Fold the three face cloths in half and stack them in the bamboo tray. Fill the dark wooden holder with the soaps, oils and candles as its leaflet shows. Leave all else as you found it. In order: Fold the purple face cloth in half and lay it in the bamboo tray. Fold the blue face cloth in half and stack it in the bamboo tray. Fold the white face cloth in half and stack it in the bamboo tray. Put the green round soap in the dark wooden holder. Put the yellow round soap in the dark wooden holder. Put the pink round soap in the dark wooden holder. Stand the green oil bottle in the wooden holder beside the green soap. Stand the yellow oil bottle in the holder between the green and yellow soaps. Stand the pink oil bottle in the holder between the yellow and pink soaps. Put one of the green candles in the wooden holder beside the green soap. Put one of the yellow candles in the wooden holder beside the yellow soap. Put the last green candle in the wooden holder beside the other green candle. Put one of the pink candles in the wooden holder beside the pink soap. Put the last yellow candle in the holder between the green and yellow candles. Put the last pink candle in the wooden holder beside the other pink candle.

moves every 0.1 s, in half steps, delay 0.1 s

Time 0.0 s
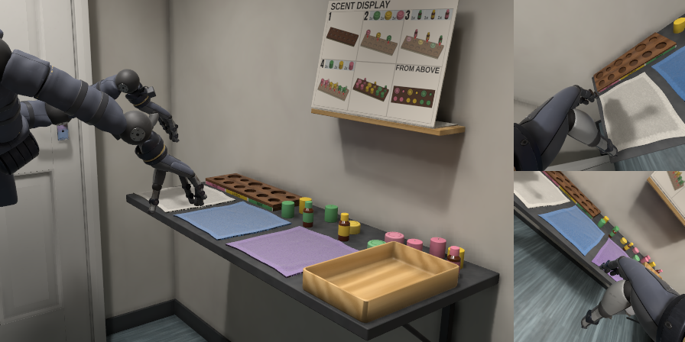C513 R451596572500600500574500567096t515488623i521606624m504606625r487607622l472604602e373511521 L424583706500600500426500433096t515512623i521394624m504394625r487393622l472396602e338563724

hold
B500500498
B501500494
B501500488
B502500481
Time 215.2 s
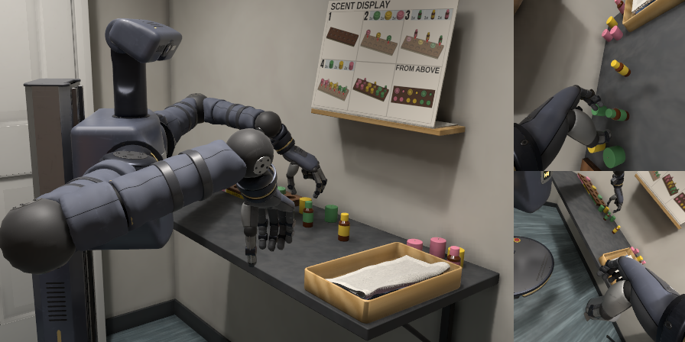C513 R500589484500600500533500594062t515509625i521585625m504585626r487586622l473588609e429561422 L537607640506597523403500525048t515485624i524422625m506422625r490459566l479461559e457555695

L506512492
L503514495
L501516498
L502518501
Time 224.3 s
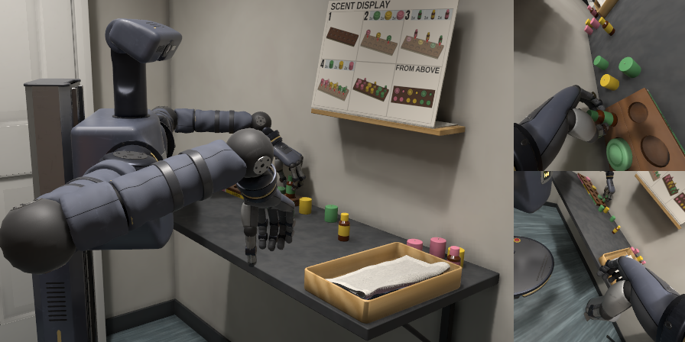C513 R500589484500600500533500594062t515509625i521585625m504585626r487586622l473588609e429561422 L529616694516597518426500567023t515471624i524434625m506433625r490457556l478459551e427566699

L500506500
L500504500
L500504500
L500504500
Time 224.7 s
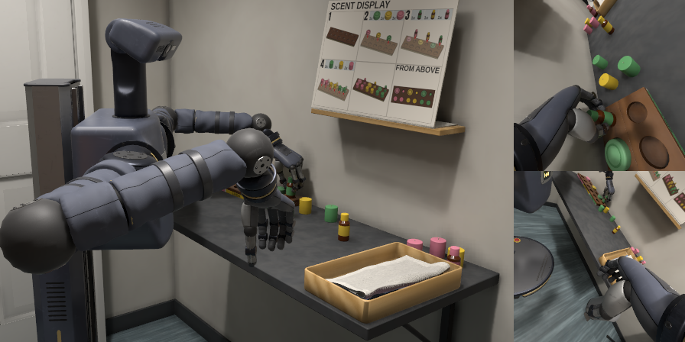C513 R500589484500600500533500594062t515509625i521585625m504585626r487586622l473588609e429561422 L530618694516597518426500567023t515471624i524434625m506433625r490457556l478459551e427566699

L500504500
hold
hold
L498500499
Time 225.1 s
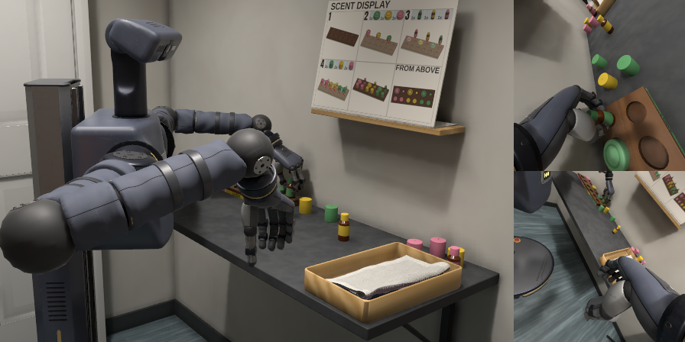C513 R500589484500600500533500594062t515509625i521585625m504585626r487586622l473588609e429561422 L530618694516597518426500567023t515471624i524434625m506433625r490457556l478459551e428566699

hold
hold
hold
Lt500494498i499503499m500503499
Lt501500500i500500501m500501500
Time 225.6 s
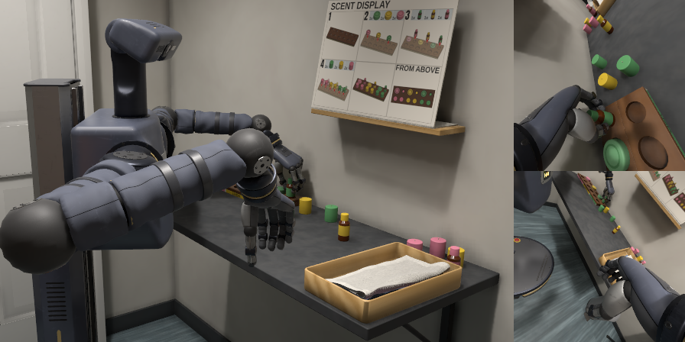C513 R500589484500600500533500594062t515509625i521585625m504585626r487586622l473588609e429561422 L529618693516597518426500567023t515471624i524434625m506433625r490457556l478459551e427566699

Lt500502500i500498500m500498500
hold
hold
Lt500501500i500498500m500498500
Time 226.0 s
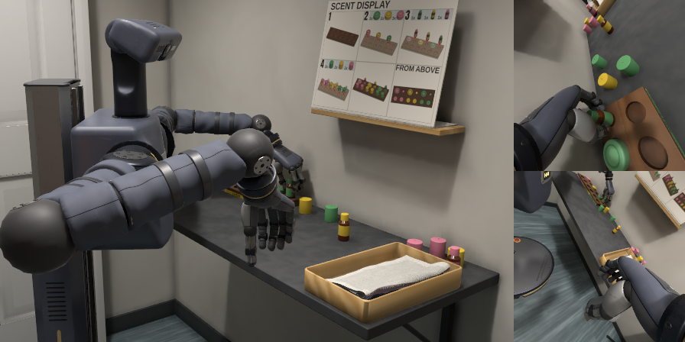C513 R500589484500600500533500594062t515509625i521585625m504585626r487586622l473588609e429561422 L529618693516597518426500567027t515474624i524432626m506432625r490457556l478459551e427566699

Lt500502500i500498500m500498500
L500500500m500499500
Lt500504500i500497500m500498500r500502502l500501502
Lr500501504l501503503
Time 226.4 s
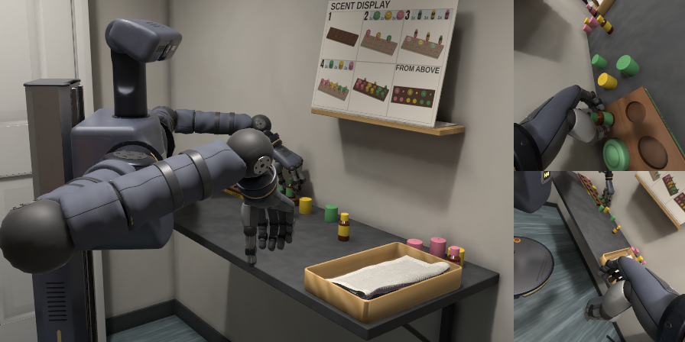C513 R500589484500600500533500594062t515509625i521585625m504585626r487586622l473588609e429561422 L529619693516597518426500567030t515475624i524430625m506430625r490457556l478459551e427566699

Lr501503505l501502505
Lr500501506l500501503
Lt500503500i500498500m500497500r500500504l500500502
Lr500500504l500500502
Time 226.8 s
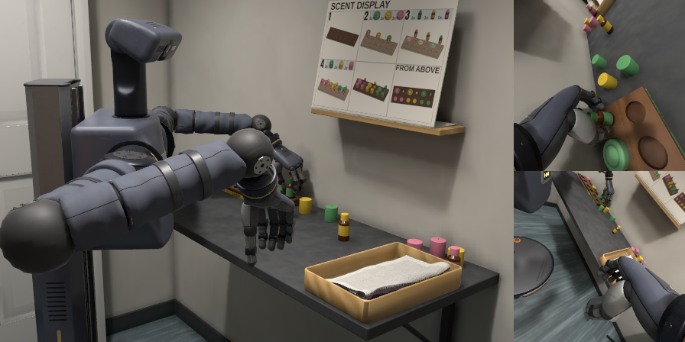C513 R500589484500600500533500594062t515509625i521585625m504585626r487586622l473588609e429561422 L529619694516597518426500567036t515478624i524428625m506428625r490460562l478461556e427566699

Lr500500502
Lr500500502l501500502
Ll501500502
L500498500r500500501
L500494500i500499500
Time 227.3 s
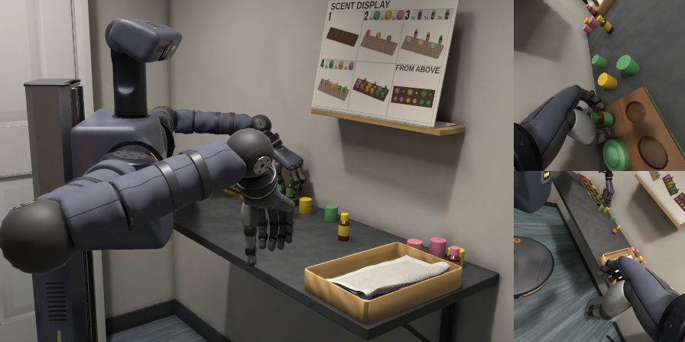C513 R500589484500600500533500594062t515509625i521585625m504585626r487586622l473588609e429561422 L529618693516597518426500567040t515481624i524426625m506425625r490460566l479461559e427566699

L500490500l500500501
L500484500
L498478499
L498476499t500501500m500499500
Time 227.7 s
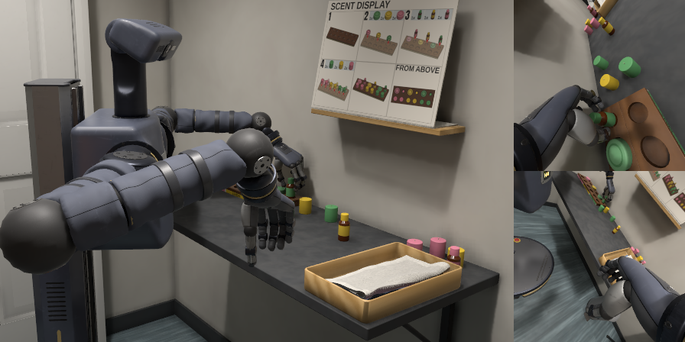C513 R500589484500600500533500594062t515509625i521585625m504585626r487586622l473588609e429561422 L529615693516597518426500567041t515481624i524425626m506425625r490460566l479461560e427566699

L498474499
L497472498i500499500
L495474497
L493474496t500501500
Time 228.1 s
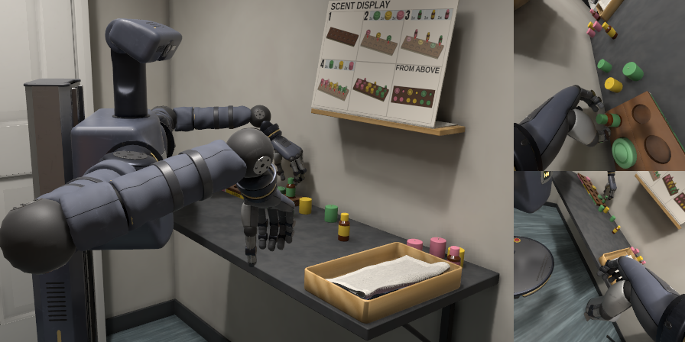C513 R500589484500600500533500594062t515509625i521585625m504585626r487586622l473588609e429561422 L529609693516597518426500567042t515482624i524425626m506424625r490460566l479461560e426566699

L493472496
L494476494m500499500
L494480494
L497488498
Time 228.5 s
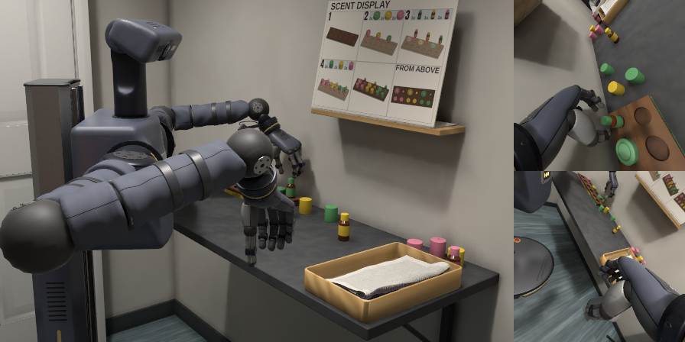C513 R500589484500600500533500594062t515509625i521585625m504585626r487586622l473588609e429561422 L527604692516597518426500567043t515482624i524424626m506424625r490460566l479461560e426566699

hold
hold
L500500500
hold
L501498491500498500500t500501500i500499500
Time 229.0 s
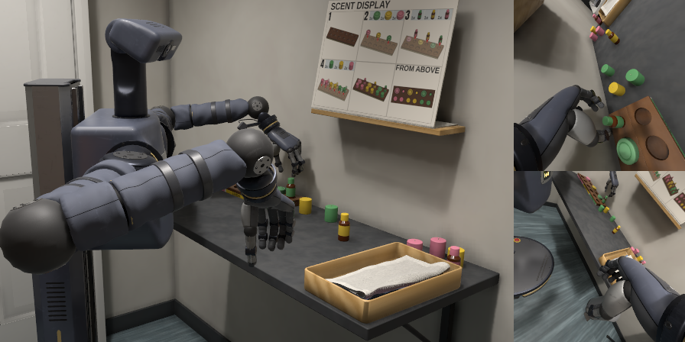C513 R500589484500600500533500594062t515509625i521585625m504585626r487586622l473588609e429561422 L527604692516597518426500567044t515482624i524424626m506423625r490460566l479461560e426566699

L503498478500496500500
L506498463500494500500
L505498453500494500500
L507498444500492500500t500501500i500499500m500499500
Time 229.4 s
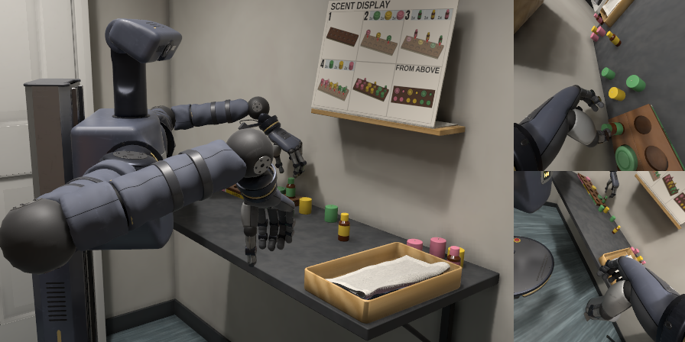C513 R500589484500600500533500594062t515509625i521585625m504585626r487586622l473588609e429561422 L528603685515597518423500564045t515483624i524423626m506423625r490460566l479461560e426566699

L510498439500490500500
L512496436500490500500t500501500i500499500m500499500
L513496434500490500500
L514498432500490500500t500501500i500499500m500499500
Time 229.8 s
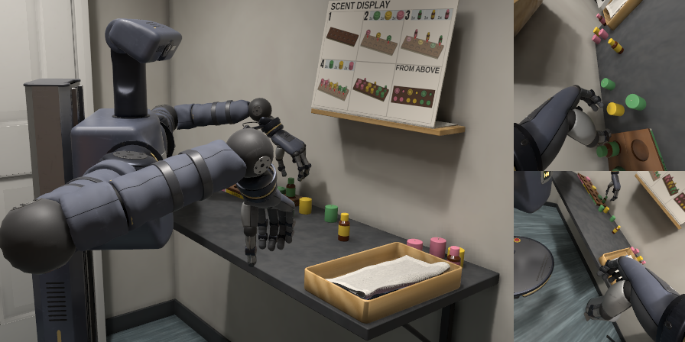C513 R500589484500600500533500594062t515509625i521585625m504585626r487586622l473588609e429561422 L530603671514597520419500558046t515484624i524423626m506422625r490460566l479461560e430565699

L518500435500490500500
L522500435500488500500
L527500436500488500500
L530500434498488499500
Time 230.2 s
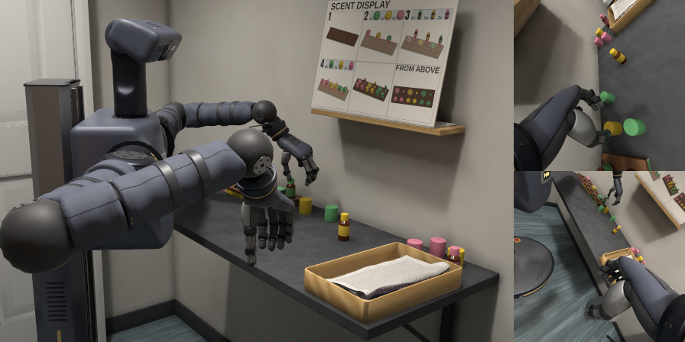C513 R500589484500600500533500594062t515509625i521585625m504585626r487586622l473588609e429561422 L534603658512597521415499552048t515484624i524422625m506422625r490460566l479461560e437563699

L534502429498486499500e571474488
L538502427500484500500e581474485
L541500426501484498500e589478476
L541506426500486500500e587480472
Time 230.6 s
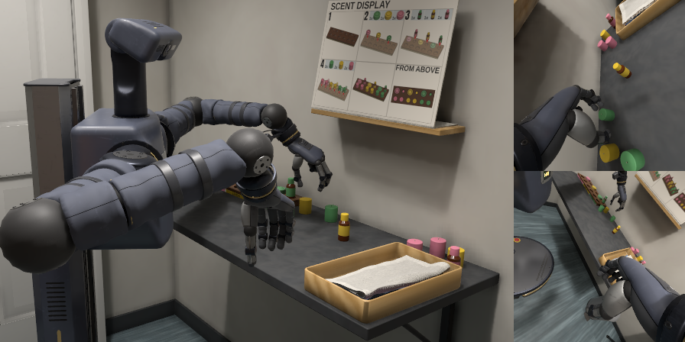C513 R500589484500600500533500594062t515509625i521585625m504585626r487586622l473588609e429560422 L542603641510597522409500541048t515484624i524422625m506422625r490460566l479461560e457557695

L539504432500486500500
L536504440500488500500
L531504446500490500500
L527504453499492497500
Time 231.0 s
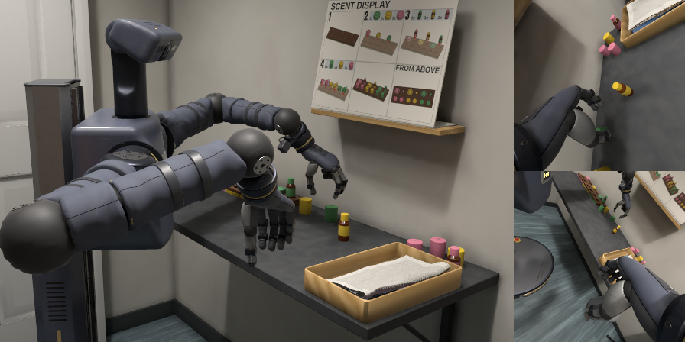C513 R500589484500600500533500594062t515509625i521585625m504585626r487586622l473588609e429561422 L550604627507597523405499532048t515484624i524422625m506422625r490460566l479461560e473554687

L522506460499494497500
L519506465500494500500
L520506467
L520508467500496500500
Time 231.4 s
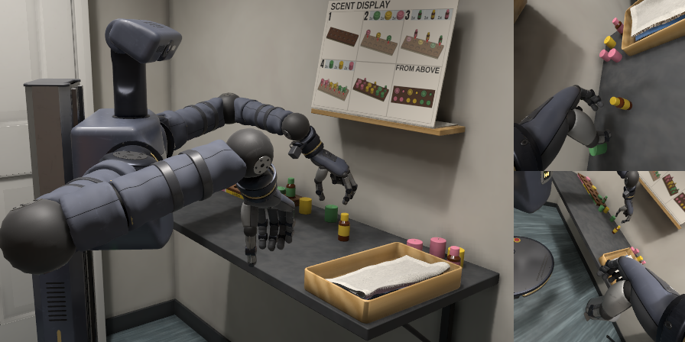C513 R500589484500600500533500594062t515509625i521585625m504585626r487586622l473588609e429561422 L554605618507597523404500528048t515484624i524422625m506422625r490460566l479461560e482554681

L517508468
L514508473500496500500e527496477
L513510477e520492482
L510512482500498500500e518502483
